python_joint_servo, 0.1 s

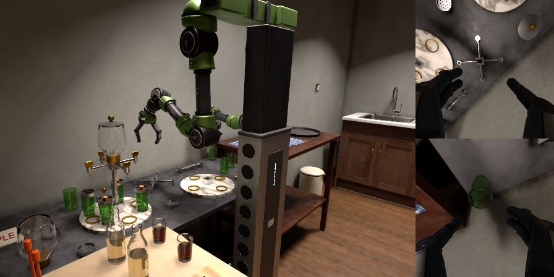R joints 3 0 99 -44 -93 -71, 511 -336 143, 32 -12 -94, 34 94 0, 79, tips 0 -49 146, 12 48 147, -12 48 147. L joints -2 -12 133 -23 -87 -148, 413 251 255, 0 0 -100, 82 58 0, 79, tips 0 49 146, 12 -47 147, -12 -47 147. Torso joints 770. Base. Camera -770 1061 608, 67 -71 -23, -72 -69 2
right.servo_j([0.059, 0.001, 1.730, -0.762, -1.618, -1.237])
right.gripper.move(0.079)
right.move_thumb(0.000, -0.049, 0.146)
right.move_index(0.012, 0.048, 0.147)
right.move_middle(-0.012, 0.048, 0.147)
left.servo_j([-0.040, -0.206, 2.314, -0.402, -1.524, -2.590])
left.gripper.move(0.079)
left.move_thumb(0.000, 0.049, 0.146)
left.move_index(0.012, -0.047, 0.147)
left.move_middle(-0.012, -0.047, 0.147)
torso.move(0.770)
base.move(0.000, 0.000, 0.000)

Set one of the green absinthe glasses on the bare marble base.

right.servo_j([0.063, -0.016, 1.703, -0.762, -1.589, -1.205])
